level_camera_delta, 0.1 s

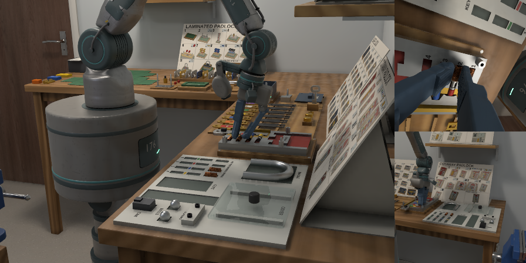R 102 370 1205, -22 97 8, -92 -23 31, 12. Base. Camera 423, -1 29 96, 100 3 0

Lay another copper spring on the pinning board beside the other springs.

R504497499500500500500 B500500500
